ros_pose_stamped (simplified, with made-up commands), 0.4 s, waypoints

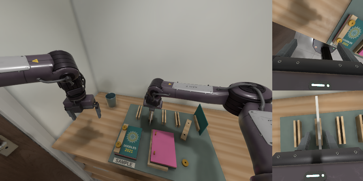R 617 -175 152, 53 -18 -83, -33 -94 0, 40. L 481 199 263, 0 0 -100, 0 -100 0, 110. Base. Camera 143 -9 659, 80 -9 -60, -11 -99 0
right_pose: {position: {x: 0.6167, y: -0.1745, z: 0.1524}, orientation: {x: 0.942, y: -0.161, z: 0.292, w: 0.048}}
right_gripper: {position: 0.0403}
left_pose: {position: {x: 0.4811, y: 0.1994, z: 0.2634}, orientation: {x: -1.000, y: 0.000, z: 0.001, w: 0.001}}
left_gripper: {position: 0.1100}
base: {forward: 0.0000, left: 0.0000, turn_left: 0.000}

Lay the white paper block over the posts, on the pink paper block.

right_pose: {position: {x: 0.6321, y: -0.1798, z: 0.1290}, orientation: {x: 0.942, y: -0.161, z: 0.292, w: 0.047}}
left_pose: {position: {x: 0.4813, y: 0.1994, z: 0.2634}, orientation: {x: -1.000, y: 0.000, z: 0.001, w: 0.001}}
base: {forward: -0.0002, left: -0.0001, turn_left: 0.000}
